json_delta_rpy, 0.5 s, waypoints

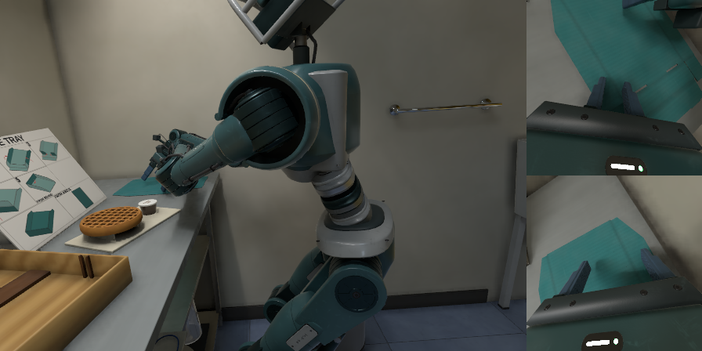R 738 -308 830, 68 11 -73, 9 -99 -6, 90. L 583 -199 818, 61 -30 -73, -40 -92 5, 30. Base. Camera -123 761 1147, 31 -91 -26, -95 -31 -6

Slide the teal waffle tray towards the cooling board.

{"right": {"position": {"x": 0.4, "y": -0.1, "z": -10.1}, "rotation": {"roll": 0.0, "pitch": 0.1, "yaw": 0.0}}, "left": {"position": {"x": 0.1, "y": 0.0, "z": -3.8}, "rotation": {"roll": -0.1, "pitch": 0.5, "yaw": 0.0}}, "base": {"forward": -0.1, "left": -0.1, "turn_left": 0.0}}
